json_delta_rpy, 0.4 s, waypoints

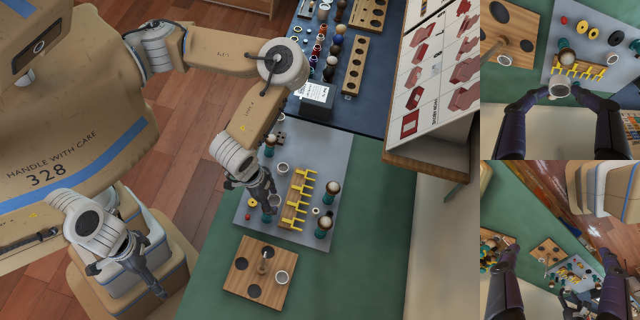R 325 1 272, 6 21 -98, -97 25 0, 126, tips 0 -74 146, 0 74 147. L 362 354 185, 22 36 -91, -75 65 7, 32, tips 0 25 145, 0 -24 146. Base. Camera 661 -63 1151, -39 38 -84, 66 75 2

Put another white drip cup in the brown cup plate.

{"right": {"position": {"x": -0.1, "y": -0.1, "z": 0.3}, "thumb": {"thumb_x": 0.0, "thumb_y": 0.1, "thumb_z": 0.0}, "index": {"index_x": 0.0, "index_y": -0.1, "index_z": 0.0}}, "left": {"position": {"x": 94.0, "y": -136.2, "z": 20.2}, "rotation": {"roll": 3.0, "pitch": 3.6, "yaw": -16.0}, "grip": 0.14, "thumb": {"thumb_x": 0.0, "thumb_y": -7.9, "thumb_z": -2.0}, "index": {"index_x": 0.0, "index_y": 12.7, "index_z": -3.3}}, "base": {"forward": 0.2, "left": 0.0, "turn_left": 0.0}}
